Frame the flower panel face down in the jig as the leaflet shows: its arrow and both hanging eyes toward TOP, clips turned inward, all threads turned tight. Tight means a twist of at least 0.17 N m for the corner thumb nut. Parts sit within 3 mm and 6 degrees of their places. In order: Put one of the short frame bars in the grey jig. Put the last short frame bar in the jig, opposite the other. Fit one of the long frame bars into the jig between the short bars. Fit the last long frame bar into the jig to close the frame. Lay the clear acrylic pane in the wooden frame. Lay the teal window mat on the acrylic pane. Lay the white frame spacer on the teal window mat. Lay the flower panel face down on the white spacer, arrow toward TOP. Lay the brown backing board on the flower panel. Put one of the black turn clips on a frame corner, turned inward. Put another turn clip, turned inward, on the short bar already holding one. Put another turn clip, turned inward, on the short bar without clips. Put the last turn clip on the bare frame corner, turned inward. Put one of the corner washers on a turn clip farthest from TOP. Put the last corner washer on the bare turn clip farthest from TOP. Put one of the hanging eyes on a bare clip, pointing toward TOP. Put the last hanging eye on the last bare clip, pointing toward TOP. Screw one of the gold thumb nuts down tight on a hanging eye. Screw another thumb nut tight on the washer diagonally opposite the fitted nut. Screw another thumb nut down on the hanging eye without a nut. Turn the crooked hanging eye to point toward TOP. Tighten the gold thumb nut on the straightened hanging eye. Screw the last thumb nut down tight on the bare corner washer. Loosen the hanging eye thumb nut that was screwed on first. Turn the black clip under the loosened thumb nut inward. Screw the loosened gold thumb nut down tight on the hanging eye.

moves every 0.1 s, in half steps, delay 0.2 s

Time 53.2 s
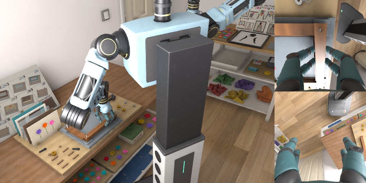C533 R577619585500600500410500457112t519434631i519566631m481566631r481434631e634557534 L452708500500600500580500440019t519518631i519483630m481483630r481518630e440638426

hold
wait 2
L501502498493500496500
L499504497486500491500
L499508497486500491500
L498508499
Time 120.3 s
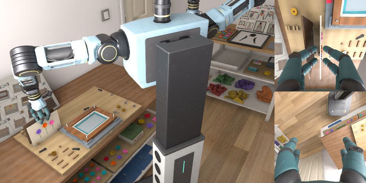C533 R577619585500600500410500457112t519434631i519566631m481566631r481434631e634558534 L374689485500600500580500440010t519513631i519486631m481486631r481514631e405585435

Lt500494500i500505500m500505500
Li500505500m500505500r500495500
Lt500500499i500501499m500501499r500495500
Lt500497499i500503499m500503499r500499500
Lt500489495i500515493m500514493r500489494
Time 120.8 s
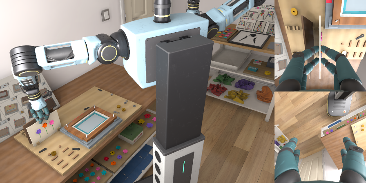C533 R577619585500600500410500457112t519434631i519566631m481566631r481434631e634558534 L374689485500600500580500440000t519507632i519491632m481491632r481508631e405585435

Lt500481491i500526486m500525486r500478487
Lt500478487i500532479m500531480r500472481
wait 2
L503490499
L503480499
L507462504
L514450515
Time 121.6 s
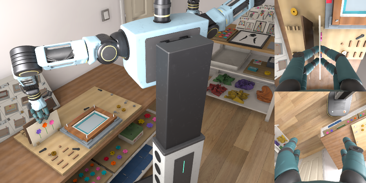C533 R577619585500600500410500457112t519434631i519566631m481566631r481434631e634558534 L374689485500600500580500440000t519505631i519493631m481493631r481506630e405585435

L530444537
L549448561
L570460588
L583468606
L590474616
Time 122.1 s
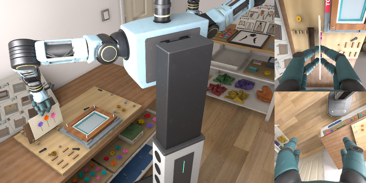C533 R577619585500600500410500457112t519434631i519566631m481566631r481434631e634558534 L379679490500600500580500440000t519505631i519492631m481493631r481506630e405579435

L590476616
L580478607502510501500
L570482593502526501500
L552486566502550501500
L534490539500570500500
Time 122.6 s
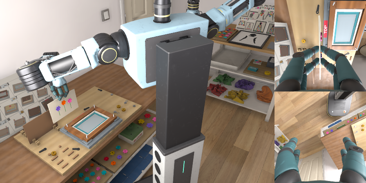C533 R577619585500600500410500457112t519434631i519566631m481566631r481434631e634558534 L397673514500600500579500439000t519505631i519492631m481493631r481506630e406604440

L516496516500586500500
L508498503501596498500
L503500497501600498500
L501500496501600498500
L501498498502600501500
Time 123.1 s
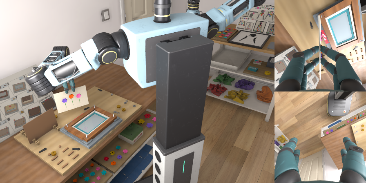C533 R577619585500600500410500457112t519434631i519566631m481566631r481434631e634558534 L404672524500600500538500408000t519505631i519492631m481493631r481506630e407612447

L501498498500602500500
L501498496500602500500
L501498496500602500500
L501498496500602500500
L503498499500602500500
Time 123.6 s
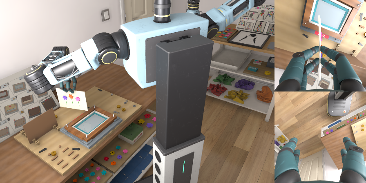C533 R577619585500600500410500457112t519434631i519566631m481566631r481434631e634558534 L404672524500600500463500407000t519505631i519492631m481493631r481506630e406610447

L503500499500602500500
L503500499500602500500
L501498496500602500500
L501498496500602500500
L501498496500602500500
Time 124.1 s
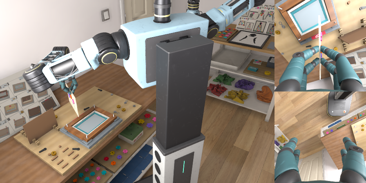C533 R577619585500600500410500457112t519434631i519566631m481566631r481434631e634558534 L404672523500600500409500459000t519505631i519492631m481493631r481506630e405608447

L503500497501600498500
L509504491499592491500
L521512482494582481500
L541524465485562461500
L560536453474540445500
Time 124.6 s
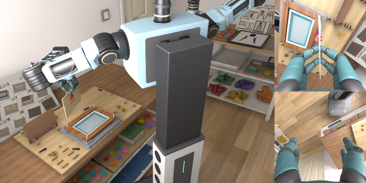C533 R577619585500600500410500457112t519434631i519566631m481566631r481434631e634558534 L405672523502600499406502533000t519505631i519492631m481493631r481506630e405607447

L572544442465522434500
L575546440461510432500
L563538451466504442500
L546528465475502460500
L526514479486500479500
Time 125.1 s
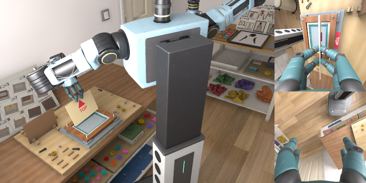C533 R577619585500600500410500457112t519434631i519566631m481566631r481434631e634558534 L417680513537590477429543556000t519505631i519492631m481493631r481506630e407613451

hold
L503500497499500497500
hold
hold
L501504498t500481489i500530480m500528482r500475484
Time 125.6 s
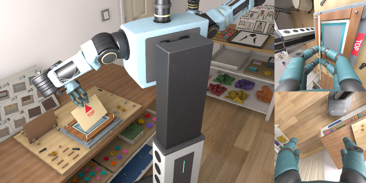C533 R577619585500600500410500457112t519434631i519566631m481566631r481434631e634558534 L424683508553578468439562550000t519505631i519492631m481493631r481506630e409618454

L501512498t500484491i500527483m500524485r500479487
L499520497t500485492i500524485m500522487r500481489e504502508
L497524495t500486493i500523487m500520489r500483490
L494520494t500487494i500521488m500519490r500484491
L492516493t500488494m500518490
L491512495499500502500i500520489m500517491r500485492
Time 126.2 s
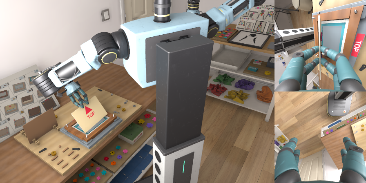C533 R577619585500600500410500457112t519434631i519566631m481566631r481434631e634557534 L423686508553578467440562550000t519505631i519492631m481493631r481506630e409618455

L492516499497500503500
L494522506494500504500t500489495i500519490m500516492
L494530511492502504500
L494534511491502503500r500485493
L495538509m500515493
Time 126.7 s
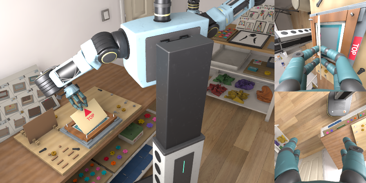C533 R577619585500600500410500457112t519434631i519566631m481566631r481434631e634557534 L422690508552578466439562549000t519506631i519492631m481493631r481507630e410620457

L496542507494500500500i500518490
L496544507
L496546505496500499500
L498544506i500516492m500513494r500484492
L501540504
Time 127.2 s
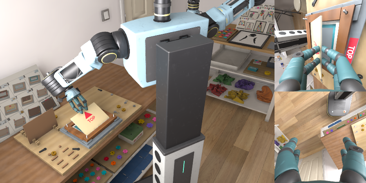C533 R577619585500600500410500457112t519434631i519566631m481566631r481434631e634557534 L420698511552576461439565546000t519507632i519493631m481494630r481508631e413625465

L505532504503500503500
L508524503503500505500t499486493i500514493m500510496r500482491
L508516501
L511510499503502505500
hold
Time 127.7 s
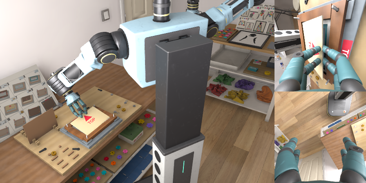C533 R576619585500600500410500457112t519434631i519566631m481566631r481434631e634557534 L418705512553576461439565545000t519509633i519494630m481495629r481510632e416628470

hold
Li500513495m500509497r500480490
hold
L503498499500500500500
hold
Lt500483492i500512495r500479489
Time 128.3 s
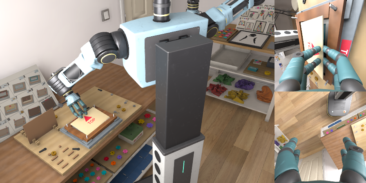C533 R576619585500600500410500457112t519434631i519566631m481566631r481434631e634557534 L418706512552577462439564546000t519510633i519494630m481495629r481511632e417628471

hold
hold
L501498498500500500500
Lm500508497
hold
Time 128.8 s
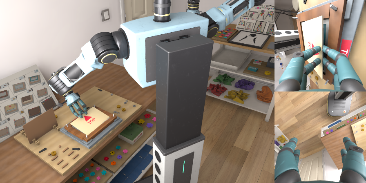C533 R577619585500600500410500457112t519434631i519566631m481566631r481434631e634557534 L418706512553576461439565545000t519509633i519494630m481495630r481510632e417628471

hold
hold
L501498498500500500500
hold
hold
Lr500479489
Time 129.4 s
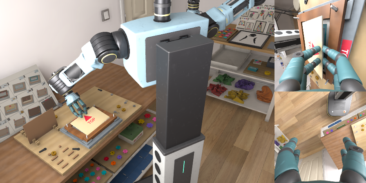C533 R577619585500600500410500457112t519434631i519566631m481566631r481434631e634557534 L418705512553575461440566545000t519508633i519494630m481494630r481510632e417628472

Li500512495r500480489
L503504497503500503500t500493497i500506498m500504499r500490496
L509508497504502508500t500501500i500499500m500499500r500501500
L511508497506502508500t500503500i500498500m500498500r500503500
L511504497506502508500t500503499i500495500m500495500r500504499
L509498499t500507499i500490501m500490501r500506499
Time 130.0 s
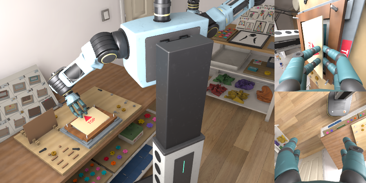C533 R577619585500600500410500457112t519434631i519566631m481566631r481434631e634557534 L418706512552576461439565546001t519511633i519493630m481494630r481512632e417628471

L504496499504500506500t500506498i500489501m500488501r500506499
L497494503504500506500t500504498i500493500m500493501r500505499
L490494505506500506500i500499500m500498501
L489494507506500506500t500499499r500500499
L490496505504500506500t500494499i500508498m500506498r500492498
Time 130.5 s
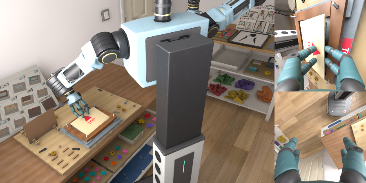C533 R577619585500600500410500457112t519434631i519566631m481566631r481434631e634557534 L419706512548580464436560548019t519518631i519483631m481483631r481519631e416628468

L495498503t500491497i500513495m500512495r500485495
Lt500490497i500515494m500515494r500483495
Lt500503502i500496502m500497502r500504502
Li500491504r500508504
Lm500492503
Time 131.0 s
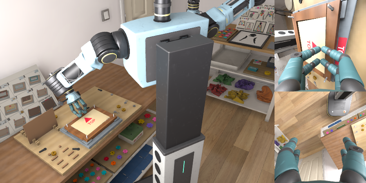C533 R577619585500600500410500457112t519434631i519566631m481566631r481434631e634557534 L417705514545582466434557549000t519509628i519495627m481493627r481507627e415627467

hold
L501500503
L503500511
L504502520i500499500
L506504525
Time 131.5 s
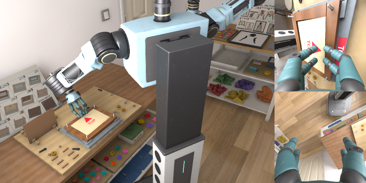C533 R577619585500600500410500457112t519434631i519566631m481566631r481434631e634557534 L417705514545582466434557549014t519516631i519485631m481485631r481515631e415627467

L507506523
L507506517
L505506510
hold
hold
